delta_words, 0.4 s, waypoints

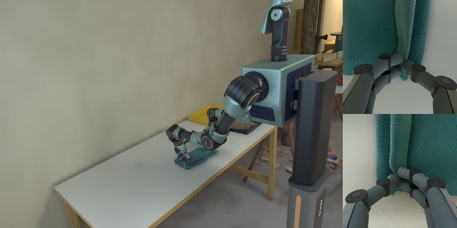R 180 833 1509, -17 96 -22, -69 5 72, 0, tips 0 -11 145, 12 5 147, -12 4 147. L 6 833 1364, 23 96 15, 67 -4 -75, 0, tips 0 14 145, 12 -3 146, -12 -3 146. Base. Camera 876, -4 35 94, 99 10 0

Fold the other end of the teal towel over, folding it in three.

R right 2 near 2 tipaway 0t500532480i500475485m500475485 L near 1 tipaway 0t500468481i500525485m500525485
